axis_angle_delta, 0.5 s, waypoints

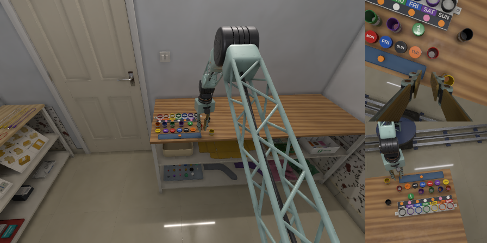R 978 -1 74, 1 0 -100, 19 -98 0, 29. Camera 66 204 870, 78 -5 -62, -6 -100 0

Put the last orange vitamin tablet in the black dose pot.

position: -0.5 16.5 -2.3; rotation: 0.23 -0.97 -0.10 1.4
